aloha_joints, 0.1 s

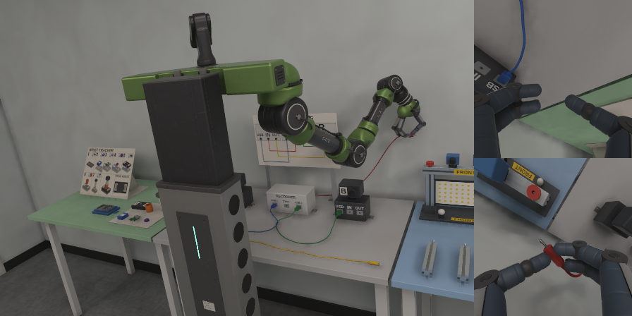R joints 21 49 82 -23 -95 -157, 674 -498 1068, -2 -4 -100, -59 80 -2, 9, tips 0 -11 128, 12 9 131, -12 20 129. L joints 14 -13 130 -45 -113 -71, 368 387 845, 30 21 -93, -70 71 -7, 29, tips 0 24 130, 12 -22 131, -12 -22 130. Torso joints 568. Base. Camera -1035 -763 1576, 80 53 -29, 51 -85 -15
[0.252, -0.223, 2.265, -0.790, -1.974, -1.244, 0.23, 0.000, 0.024, 0.130, 0.012, -0.022, 0.131, -0.012, -0.022, 0.130, 0.364, 0.861, 1.426, -0.393, -1.657, -2.749, 0.07, 0.000, -0.011, 0.128, 0.012, 0.009, 0.131, -0.012, 0.020, 0.129, 0.568, 0.000, 0.000, 0.000]

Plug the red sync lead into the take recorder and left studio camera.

[0.252, -0.223, 2.265, -0.790, -1.974, -1.244, 0.23, 0.000, 0.024, 0.129, 0.012, -0.023, 0.131, -0.012, -0.022, 0.130, 0.398, 0.991, 1.413, -0.376, -1.746, -2.811, 0.00, 0.000, -0.008, 0.126, 0.012, 0.002, 0.127, -0.012, 0.019, 0.128, 0.568, 0.000, 0.000, 0.000]
